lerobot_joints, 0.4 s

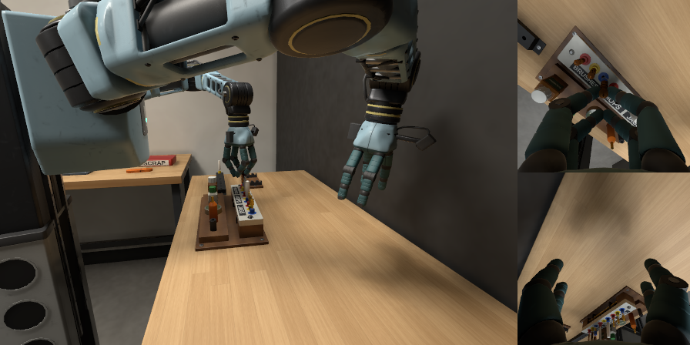R joints 108 54 -112 89 -72 81 7, 507 -278 151, -6 12 -99, -91 -41 0, 110, tips 19 -63 131, 19 63 131, -19 63 131, -19 -63 131. L joints 106 31 -108 118 -83 75 24, 373 62 126, 0 0 -100, 49 -87 0, 5, tips 19 11 131, 19 -11 132, -19 -6 130, -19 5 130. Torso joints 674. Base. Camera 105 -625 309, 42 87 -25, 90 -43 -1
{"right_j1.pos": 107.6, "right_j2.pos": 54.3, "right_j3.pos": -112.3, "right_j4.pos": 89.2, "right_j5.pos": -71.8, "right_j6.pos": 81.4, "right_j7.pos": 7.1, "right_grip.pos": 98, "right_thumb_x.pos": 19.0, "right_thumb_y.pos": -62.9, "right_thumb_z.pos": 131.4, "right_index_x.pos": 18.6, "right_index_y.pos": 63.1, "right_index_z.pos": 131.1, "right_middle_x.pos": -18.6, "right_middle_y.pos": 63.1, "right_middle_z.pos": 130.9, "right_ring_x.pos": -18.6, "right_ring_y.pos": -63.2, "right_ring_z.pos": 131.1, "left_j1.pos": 106.1, "left_j2.pos": 30.8, "left_j3.pos": -108.2, "left_j4.pos": 118.3, "left_j5.pos": -82.5, "left_j6.pos": 75.1, "left_j7.pos": 23.9, "left_grip.pos": 5, "left_thumb_x.pos": 18.6, "left_thumb_y.pos": 10.6, "left_thumb_z.pos": 130.9, "left_index_x.pos": 18.6, "left_index_y.pos": -10.8, "left_index_z.pos": 131.6, "left_middle_x.pos": -18.6, "left_middle_y.pos": -6.1, "left_middle_z.pos": 130.0, "left_ring_x.pos": -18.6, "left_ring_y.pos": 5.4, "left_ring_z.pos": 130.1, "t1.pos": 673.5, "forward.pos": 0.0, "left.pos": 0.0, "turn_left.pos": 0.0}

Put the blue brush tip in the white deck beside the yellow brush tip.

{"right_j1.pos": 107.6, "right_j2.pos": 54.2, "right_j3.pos": -112.2, "right_j4.pos": 89.2, "right_j5.pos": -71.8, "right_j6.pos": 81.4, "right_j7.pos": 7.1, "right_grip.pos": 98, "right_thumb_x.pos": 19.0, "right_thumb_y.pos": -62.2, "right_thumb_z.pos": 131.1, "right_index_x.pos": 18.6, "right_index_y.pos": 63.4, "right_index_z.pos": 130.9, "right_middle_x.pos": -18.6, "right_middle_y.pos": 63.2, "right_middle_z.pos": 130.8, "right_ring_x.pos": -18.6, "right_ring_y.pos": -63.8, "right_ring_z.pos": 131.2, "left_j1.pos": 106.0, "left_j2.pos": 31.1, "left_j3.pos": -108.4, "left_j4.pos": 118.6, "left_j5.pos": -82.9, "left_j6.pos": 74.8, "left_j7.pos": 23.9, "left_grip.pos": 0, "left_thumb_x.pos": 18.6, "left_thumb_y.pos": 1.8, "left_thumb_z.pos": 127.1, "left_index_x.pos": 18.6, "left_index_y.pos": 3.8, "left_index_z.pos": 125.5, "left_middle_x.pos": -18.6, "left_middle_y.pos": 4.7, "left_middle_z.pos": 125.0, "left_ring_x.pos": -18.6, "left_ring_y.pos": -5.4, "left_ring_z.pos": 125.1, "t1.pos": 673.5, "forward.pos": 0.0, "left.pos": 0.0, "turn_left.pos": 0.0}
